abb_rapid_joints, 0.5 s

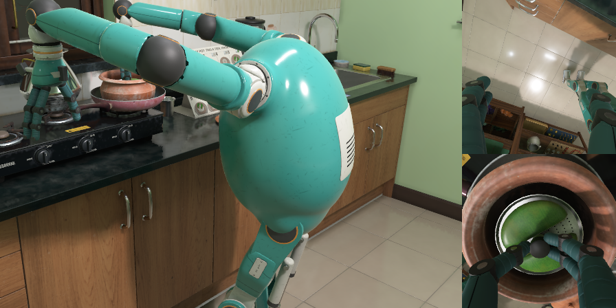R joints 104 38 -72 43 94 -99 79, 624 -187 239, 0 0 -100, 61 -79 0, 18, tips 0 -19 145, 12 15 146, -12 18 147. L joints 28 111 -6 96 -68 99 -79, 353 509 298, 0 0 -100, 0 -100 0, 126, tips 0 75 145, 12 -74 147, -12 -74 147. Torso joints 475. Base. Camera -427 1383 661, 35 -87 -36, -92 -38 3
T_ROB_R: MoveAbsJ [104.3,38.0,-72.0,42.7,93.7,-99.2,79.5], vmax, fine, tool0;
T_ROB_R: g_MoveTo 18.0;
T_ROB_R: Set_thumb [0.0,-19.0,145.1];
T_ROB_R: Set_index [11.5,14.6,146.0];
T_ROB_R: Set_middle [-11.5,17.5,146.6];
T_ROB_L: MoveAbsJ [28.2,111.3,-5.6,95.5,-67.7,99.3,-78.6], vmax, fine, tool0;
T_ROB_L: g_MoveTo 126.1;
T_ROB_L: Set_thumb [0.0,75.1,145.5];
T_ROB_L: Set_index [11.5,-74.1,146.5];
T_ROB_L: Set_middle [-11.5,-74.1,146.5];
Set_torso [475.2];
Set_base [0.0,0.0,0.0];

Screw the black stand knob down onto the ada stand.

T_ROB_R: MoveAbsJ [104.7,37.6,-73.4,41.2,94.9,-98.8,140.7], vmax, fine, tool0;
T_ROB_R: g_MoveTo 3.1;
T_ROB_R: Set_thumb [0.0,-4.1,139.2];
T_ROB_R: Set_index [11.5,4.3,141.3];
T_ROB_R: Set_middle [-11.5,3.8,141.7];
T_ROB_L: MoveAbsJ [27.6,110.6,-4.4,95.4,-68.3,99.9,-78.3], vmax, fine, tool0;
Set_base [0.0,-0.1,0.0];
